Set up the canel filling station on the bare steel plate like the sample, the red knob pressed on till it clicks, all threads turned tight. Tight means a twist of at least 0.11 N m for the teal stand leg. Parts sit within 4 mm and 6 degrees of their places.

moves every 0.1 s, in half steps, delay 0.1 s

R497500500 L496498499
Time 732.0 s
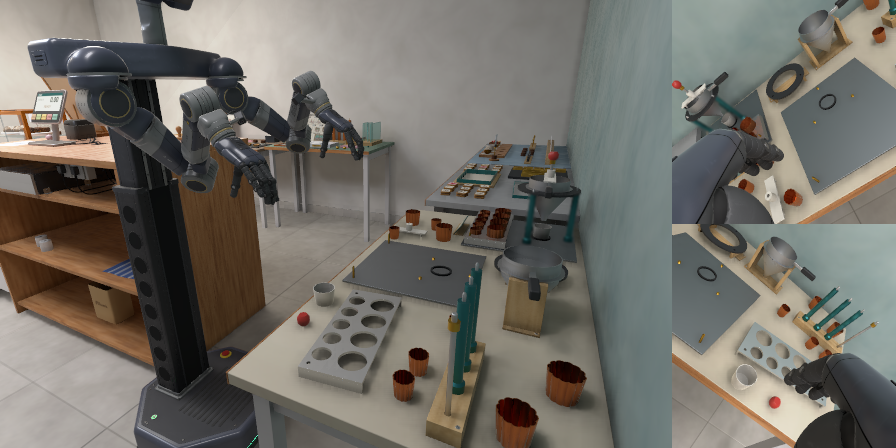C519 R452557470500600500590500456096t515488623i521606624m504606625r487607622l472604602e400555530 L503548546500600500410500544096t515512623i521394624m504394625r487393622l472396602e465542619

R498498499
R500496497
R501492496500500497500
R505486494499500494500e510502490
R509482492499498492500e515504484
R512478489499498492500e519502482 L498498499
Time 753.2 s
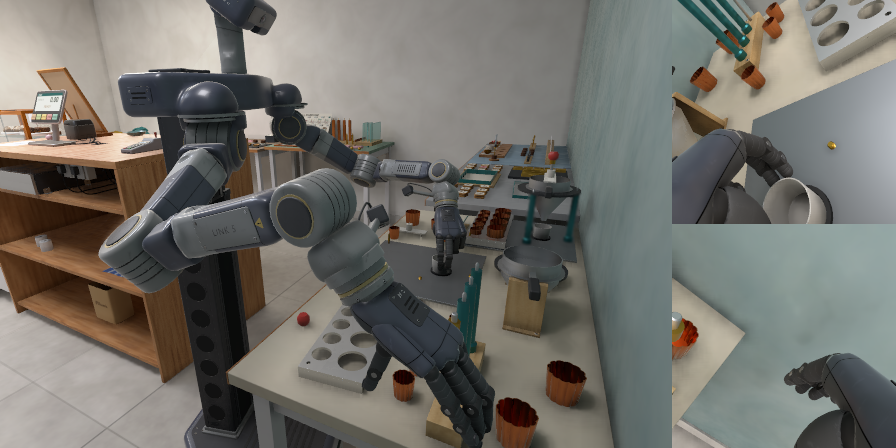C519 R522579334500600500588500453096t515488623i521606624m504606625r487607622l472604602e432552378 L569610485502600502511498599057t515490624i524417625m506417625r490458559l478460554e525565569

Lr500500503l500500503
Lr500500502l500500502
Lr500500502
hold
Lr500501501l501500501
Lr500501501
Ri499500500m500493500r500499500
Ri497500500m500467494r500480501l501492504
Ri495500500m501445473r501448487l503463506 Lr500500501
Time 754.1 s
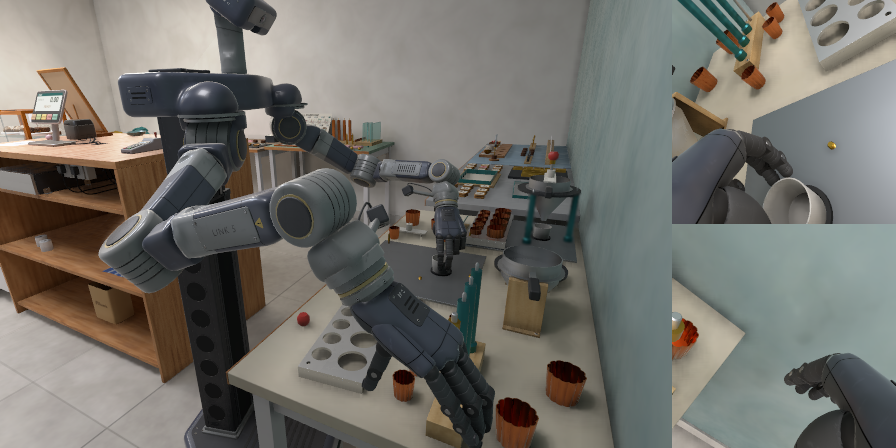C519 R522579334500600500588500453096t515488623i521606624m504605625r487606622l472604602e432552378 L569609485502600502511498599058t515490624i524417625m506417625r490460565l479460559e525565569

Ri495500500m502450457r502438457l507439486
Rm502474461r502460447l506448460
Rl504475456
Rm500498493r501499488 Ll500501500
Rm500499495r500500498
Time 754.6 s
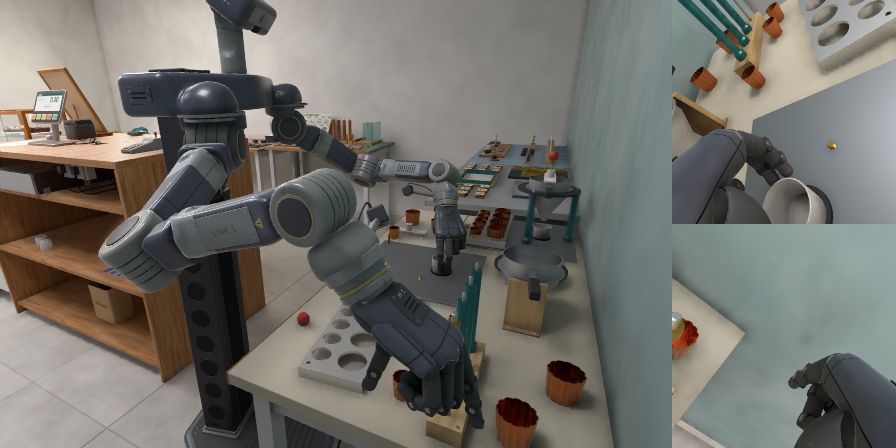C519 R522579334500600500588500453072t515488623i515605624m506544579r490540571l479538571e432552378 L569609485502600502511498599058t515490624i524417625m506417625r490460566l479460559e525565569

Rr500500498
Rr500500498l501500498
Rr500500498
Rr500500498l500500498
hold
Rl500500499
hold
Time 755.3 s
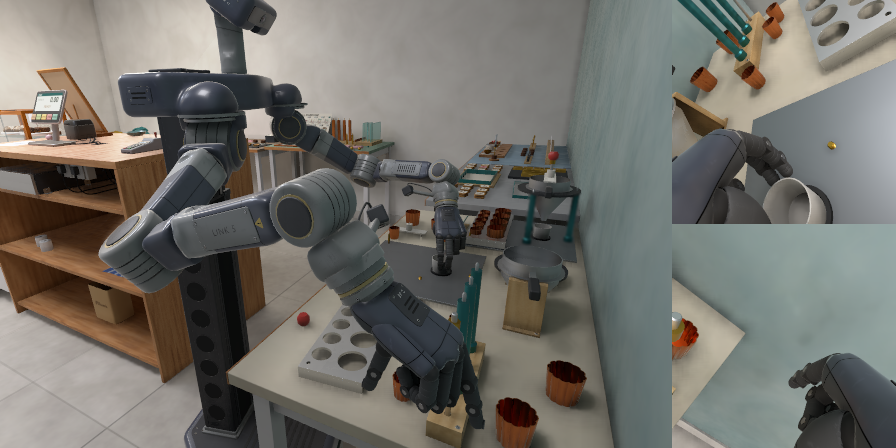C519 R522579334500600500588500453072t515488623i515605624m506543574r490540566l479539560e432552378 L569609485502600502511498599058t515490624i524417625m506417625r490460566l479461559e525565569

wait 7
R506494518t500507502i500487502 L499480502
R515490535500498500500t500512502i500483502 L497460503
R529486557500496500500t500511501i500485501 L499444507500498500500e511474509
R536482573500496500500t500511500i500489500 L500440516500492500500e510474516
R543478584500496500500t500509500i500489500 L502446542500480500500e495486537
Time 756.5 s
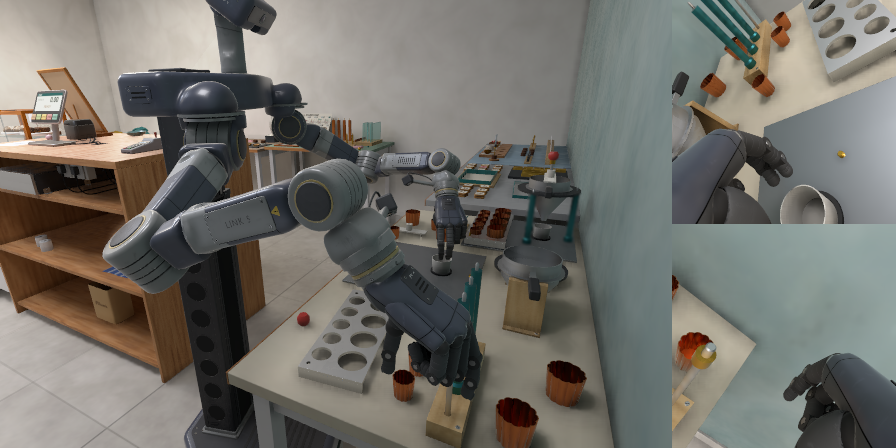C519 R527577343500600500589500455051t515500625i515588626m506543574r490540566l479539560e434552378 L569600486502600502510498600058t515490624i524417625m506417625r490460566l479461559e526562570

R548478590500496500500t500510500i500489500 L502458571499468502500e476500558
R550476594500496500500t500510500i500489500 L504466593499458502500e459508570
R549476596500494500500t500509500i500495500 L503472605497452500500e449512572
R548476593500494500500t500509500i500496500 L505472609498448499500
R550478591500496500500t500509500 L505474609500448500500
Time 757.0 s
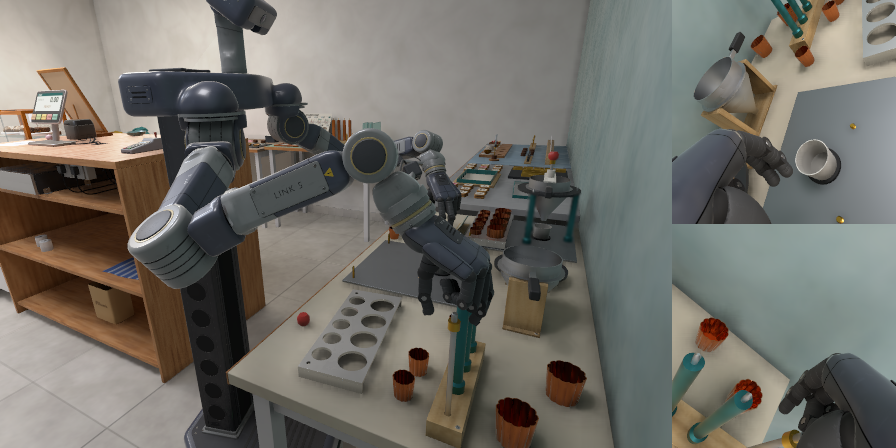C519 R541572367499600500591500459029t515514625i515574626m506543574r490540566l479539560e443550377 L571590508502600501473500596058t515490624i524417625m506417625r490460566l479461559e518562586

R550478591500496500500t500505499i501490498m500500499r500500499l500501499e560480502 L505474609499450502500
R548478590500494500500i500499500m500501500r500501500e563476505 L506472610499450502500
R543478584t500501500r500500501e561480508 L505472609502448501500
R538482574501496498500m500500501r500500501e557484512 L504474606502448501500
R529486557e542488511 L505474599499454502500
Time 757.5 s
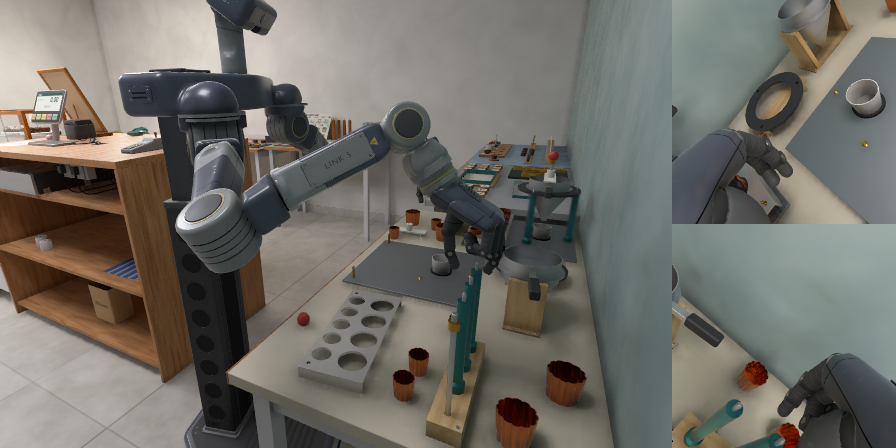C519 R554566391499600500593500462021t515521624i515571626m506544574r490540566l479539559e459545378 L573583538501600501430500572058t515490624i524417625m506417625r490460566l479461559e503564601

R520490536500498500500 L502478589499458502500
R509494518 L502482568500468500500
L502488545501478498500
L501494521
L498496506
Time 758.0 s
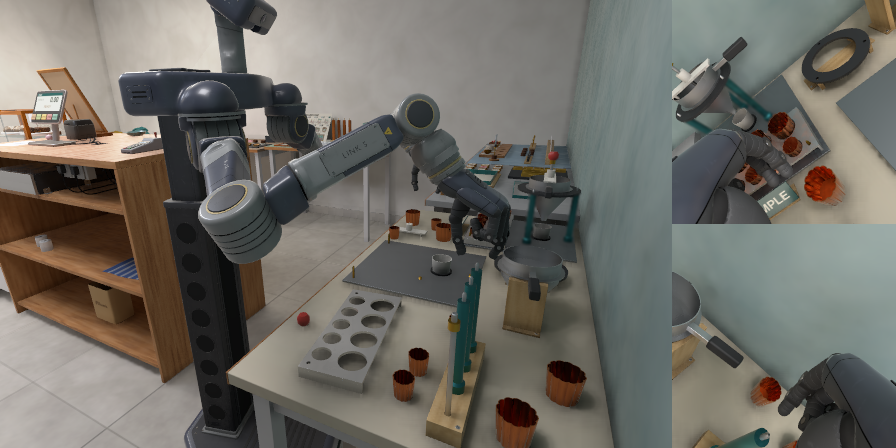C519 R558564398499600500593501463021t515522625i515572626m506543575r490540566l479539559e466543380 L574578557500600500412500547058t515490624i524417625m506417625r490460566l479461559e494564606

L497498500500500500500
hold
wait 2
R496500499 L497498497
R497500497
hold
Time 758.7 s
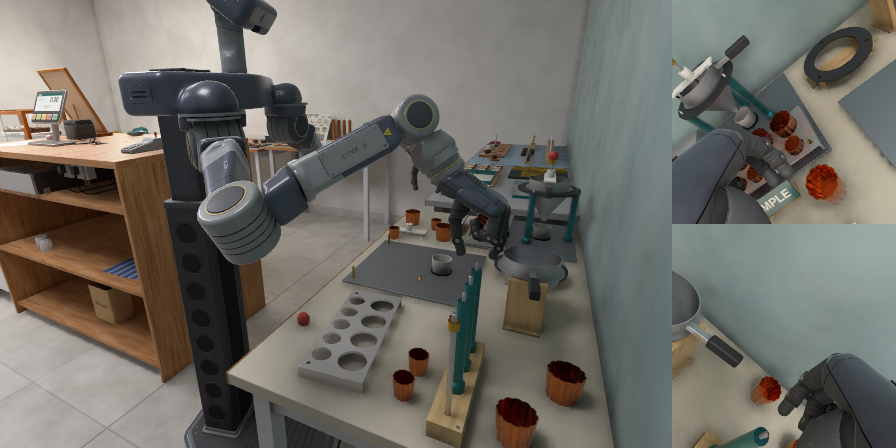C519 R558565398499600500593501464021t515522625i515572626m506543575r490540566l479539559e466543380 L574578557500600500412500547058t515490624i524417625m506417625r490460566l479461559e494564607

hold
hold
R497510500
R497524500
R499532502500498497500
R499536502t500505500i500495500
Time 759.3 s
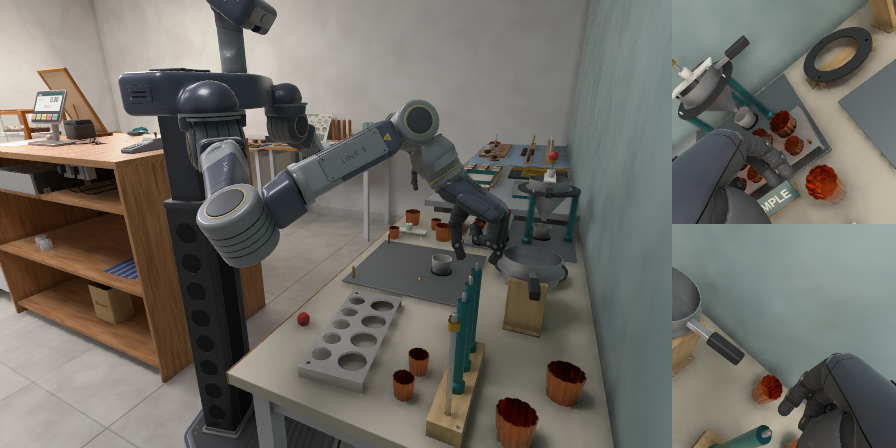C519 R558567397499600500593501464021t515522625i515572626m506543575r490540566l479540559e465545380 L574578557500600500412500547058t515490624i524417625m506417625r490460566l479461559e494564606

R497532500t500506500i500494500
R497524500t500506500i500494500
R500512500t500505500i500494500
Rt499505500i500494500
R497500500t499505500i500493500
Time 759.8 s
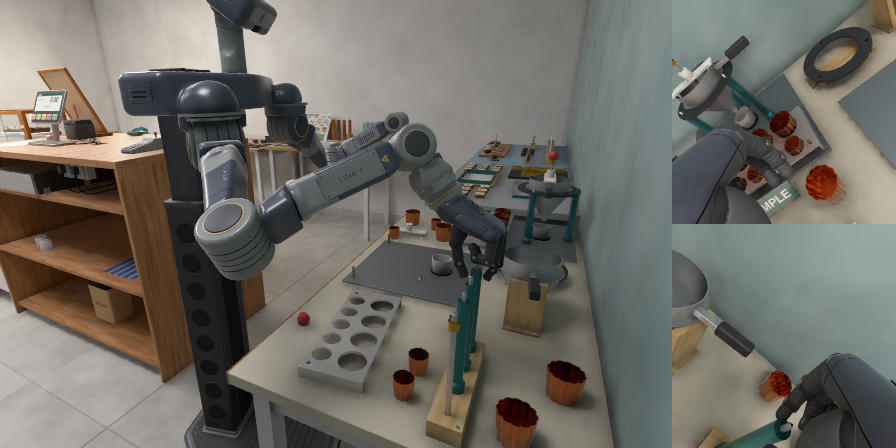C519 R559575398501600500593499464011t516528625i515565626m506543575r490540566l479540559e464550381 L574578557500600500412500547058t515490624i524417625m506417625r490460566l479461559e494564606

Rt500505500i501493500
Rt501505498i501493498
Rt502517494i503483493m500500497r500500497l500500498
Rt503527489i505474488
Rt503531487i505472486m500500497r500500497l501500497
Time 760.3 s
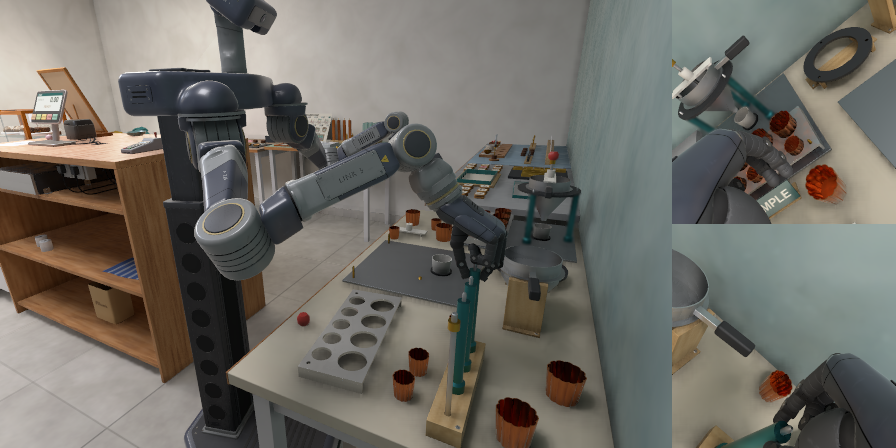C519 R558575398501600500593499464005t515531625i516559626m506543574r490540566l478540559e464550381 L574578557500600500412500547058t515490624i524417625m506417625r490460566l479461559e494564606

R497494500m500500497r500500497
R499480502m500500497r500500497l501501498e507482495
R501464508i505472486m500500497r500500497l501501498 Le503492505
R510464539
R520472570t505530487m500500497r500501497l500500498
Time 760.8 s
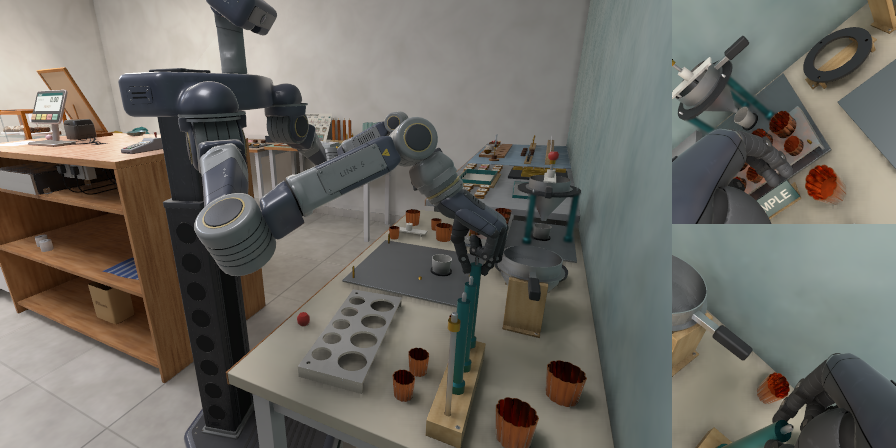C519 R559571398501600500593499464004t514533624i516559626m506544569r490540561l479540555e465547380 L574578557500600500412500547058t515490624i524417625m506417625r490460566l479461559e494564607

R528480592
R534484602m500500497r500501497l500500498e572480535
R534484604e575472540
R531482605m500500497r500501498l500501498e575474547
R531484605e574480557
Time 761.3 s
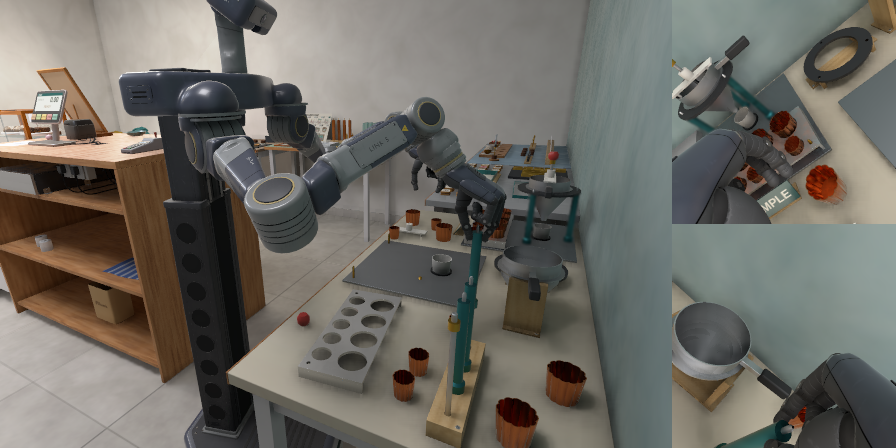C519 R567566422500600500593500464004t515533624i516559625m506544565r490541557l479541552e482542388 L574578557500600500412500547058t515490624i524417625m506417625r490460566l479461559e494563607

R532484603e571476562
R532484603m500501499r499502499e569476571
R531484602500502500500e562474573
R531482605
R530486603
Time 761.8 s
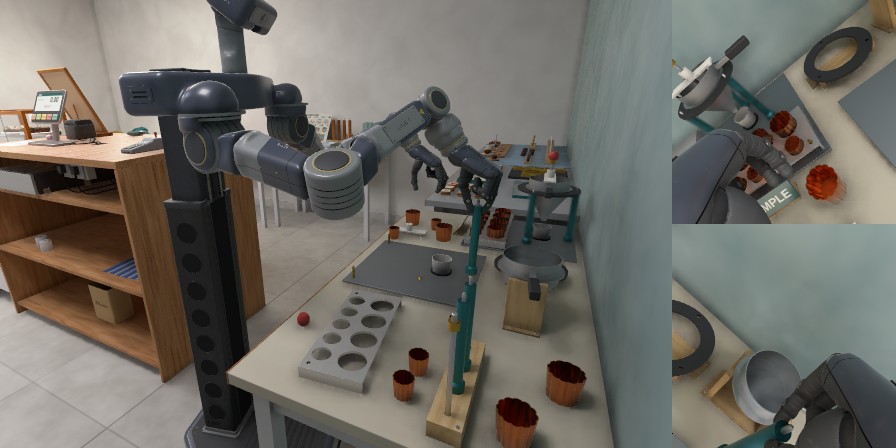C519 R577562451500600500593500464004t515533624i516559625m507545563r490543555l478542551e501535405 L574578557500600500412500547058t515490624i524417625m506417625r490460566l479461559e494563607

R531500599501500498500
R528522589e529496575
R518550558
R507570526
R499566504
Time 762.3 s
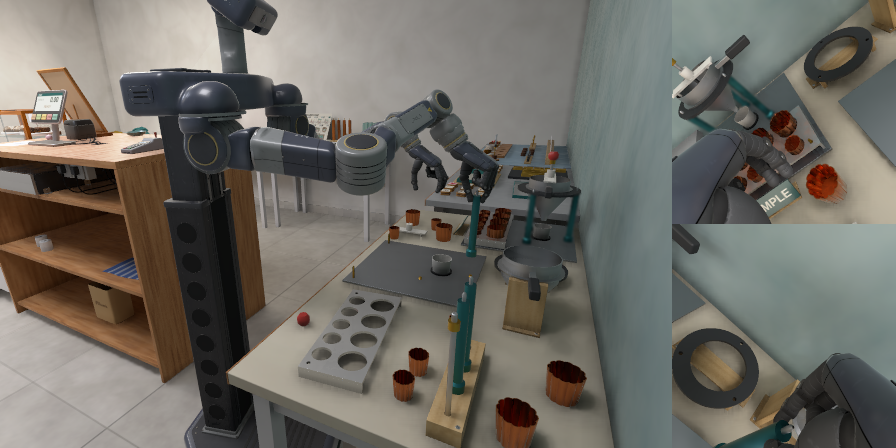C519 R586566476500600500593500463004t515533624i516559625m507545562r490543555l478542551e511533426 L574578558500600500412500547058t515490624i524417625m506417625r490460566l479461559e494563607

R496546499
R497520497
hold
hold
hold
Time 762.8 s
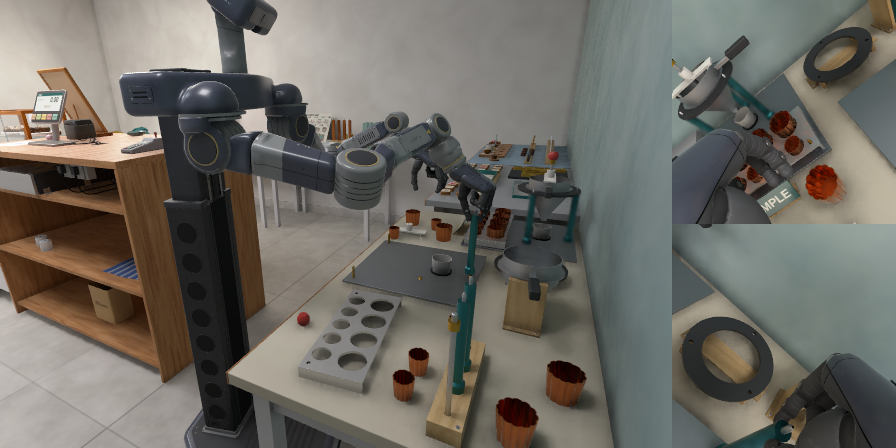C519 R586577477500600500593500463004t515533624i516559625m507545562r490543555l478542551e511539426 L574578557500600500412500547058t515490624i524417625m506417625r490460566l479461559e494563607

R497498497
hold
hold
hold
hold
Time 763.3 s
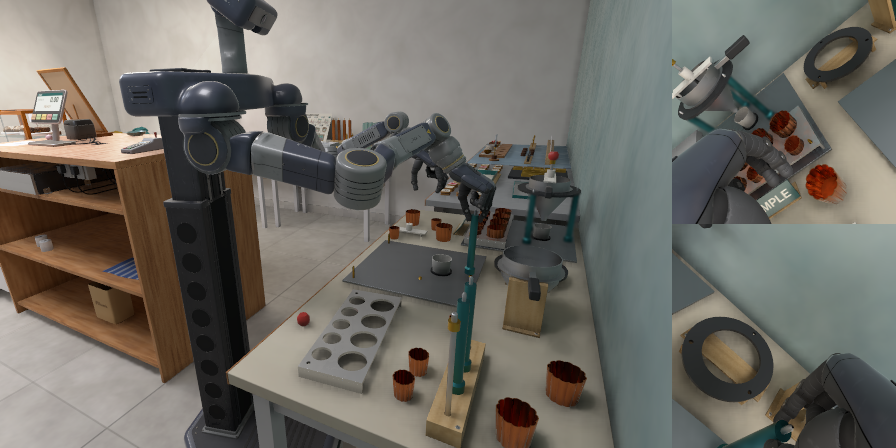C519 R586577477500600500593500463004t515533624i516559625m507545562r490543555l478542551e510539426 L574578557500600500412500547058t515490624i524417625m506417625r490460566l479461559e494563607

hold
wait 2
R499500494
R502504494
hold
R498500499
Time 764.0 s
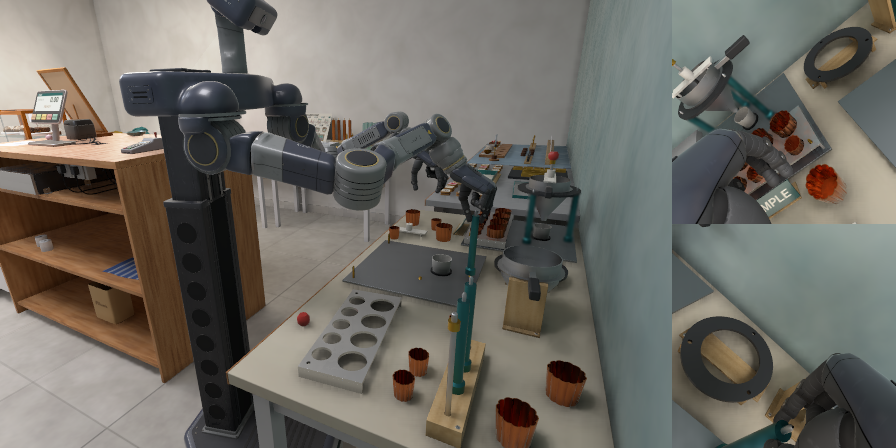C519 R586578476500600500593500463004t515533624i516559625m507545562r490543555l478542551e510540426 L574578557500600500412500547058t515490624i524417625m506417625r490460566l479461559e494563607

R498504499
R496508499500506500500
R496506499500534500500e511490532
R497502497500564500500
R498502499500578500500 L498500499
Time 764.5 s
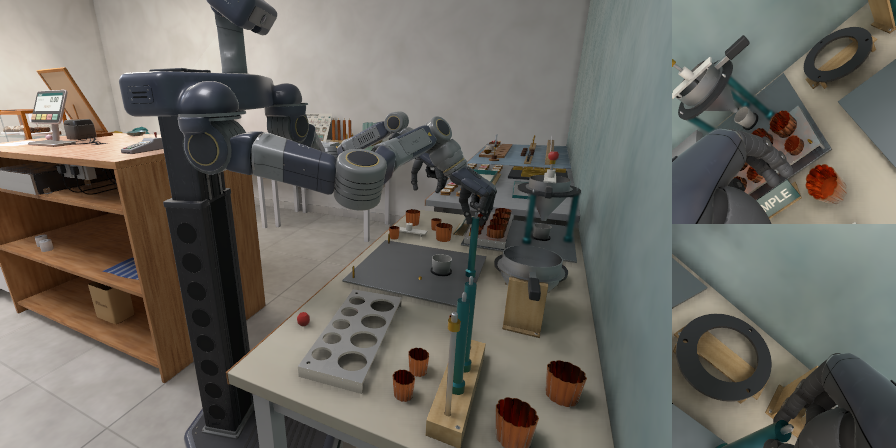C519 R586579476500600500589500454004t515533624i516559625m507545562r490543555l478542551e511539429 L574578557500600500412500547058t515490624i524417625m506417625r490460566l479461559e494563607

R498502499500576500500
R497498497500548500500
R497492497
R497488497
R497486497
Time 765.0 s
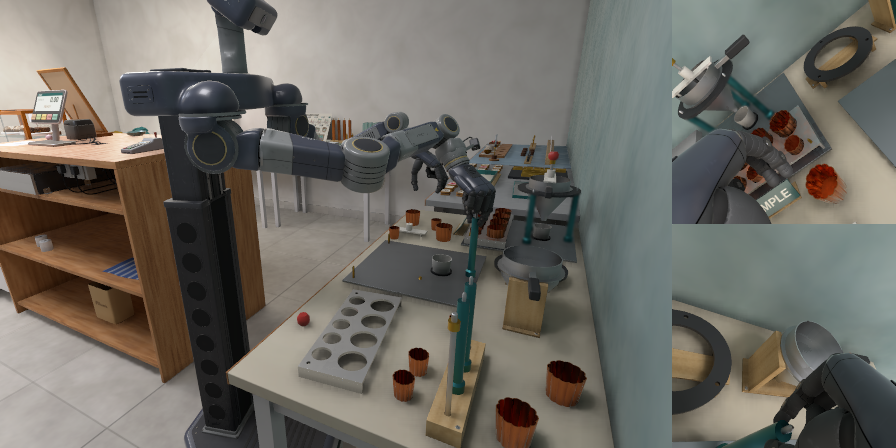C519 R586579476500600500555500417004t515533624i516559625m507545562r490543555l478542551e514536445 L574579558500600500412500547058t515490624i524417625m506417625r490460566l479461559e494563607

R497486497
hold
hold
hold
R497494497
R497500497
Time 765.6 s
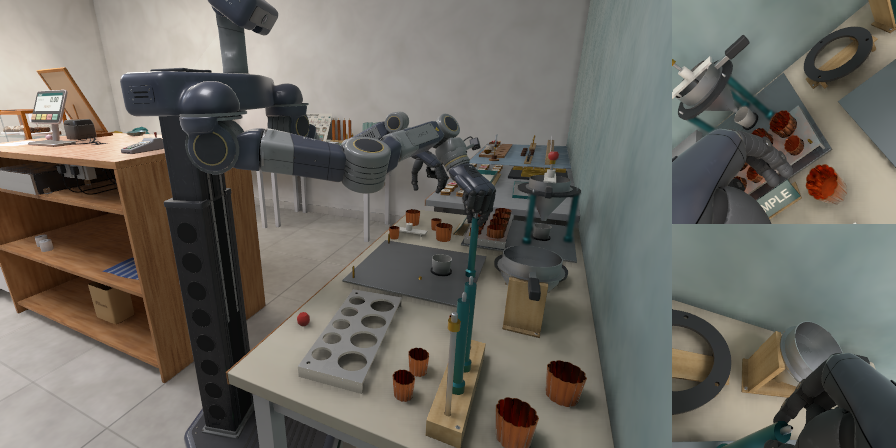C519 R586579476500600500556500417004t515532624i516559625m507545562r490543555l478542551e514536444 L575578557500600500412500547058t515490624i524417625m506417625r490460566l479461559e494563607

R497500497
hold
hold
Rt501509497i501491497m500500501r500500501l500500501
Rt500496500i500504500m500500502r500499502l500499502
Rt499496500i502505500m500500503r500499502
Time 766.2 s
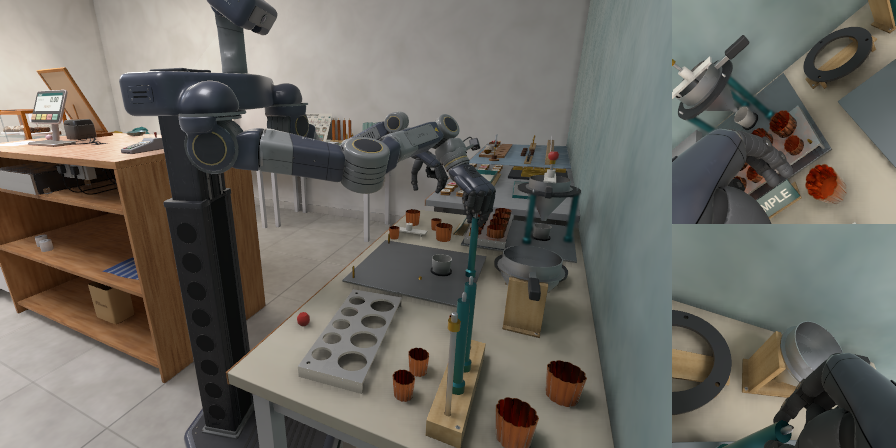C519 R586579476501600500556500417006t515531624i516559626m507545563r490543556l478542551e514537444 L574578557500600500412500547058t515490624i524417625m506417625r490460566l479461559e494563607

Rt495498500i506503500r500499502l501499502
Rt490502500i509499500m500500502r500500502
Rt488506500i510495500m500499502l501500502
Rt493507500i507493500r500500501
Rt501510499i500491498m500500502r500500501
